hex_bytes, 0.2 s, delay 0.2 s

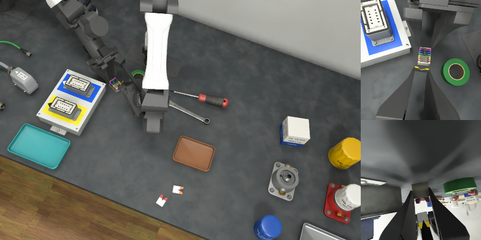R -129 975 651, 53 67 -52, 69 1 72, 26. L -81 919 589, -45 76 47, 76 5 65, 21. Camera 998, 10 88 46, 99 -11 0

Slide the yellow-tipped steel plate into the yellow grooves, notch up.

800801800800800800C918018168987EE83B7D6C59
